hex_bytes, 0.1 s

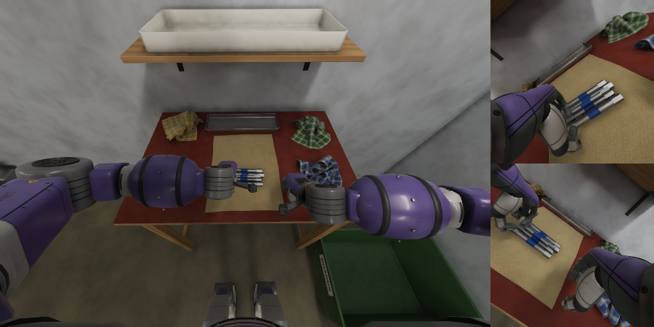R 143 511 233, -1 100 0, -4 0 100, 36, tips 15 21 125, 21 72 125, 4 72 125, -13 73 121. L -47 529 293, 0 100 1, 0 1 -100, 11, tips 17 -28 107, 17 -65 108, 7 -43 74, -10 -40 66. Base. Head 0 54. Camera 568, 0 81 58, 100 0 0

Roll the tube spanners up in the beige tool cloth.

8697F48148017FE82E9FC800800800800800800800800800800800800769898815800800800E1F800800800800800800800800800800800800800800800800800
